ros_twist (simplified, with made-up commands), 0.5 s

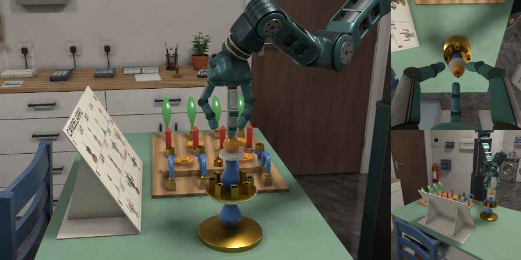R 645 63 266, 1 0 -100, -57 82 0, 50, tips 0 -34 153, 29 17 153, -29 17 153. Base. Camera 1166 828 571, -47 -82 -32, -87 50 -1

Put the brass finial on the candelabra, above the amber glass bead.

twist: {linear: {x: -0.052, y: -0.208, z: -0.021}, angular: {x: 0.01, y: 0.02, z: -0.18}}
gripper: {position: 0.051}
thumb: {thumb_x: 0.000, thumb_y: 0.000, thumb_z: 0.000}
index: {index_x: 0.000, index_y: 0.000, index_z: 0.000}
middle: {middle_x: 0.000, middle_y: 0.000, middle_z: 0.000}
cmd_vel: {linear: {x: 0.000, y: 0.000}, angular: {z: 0.000}}
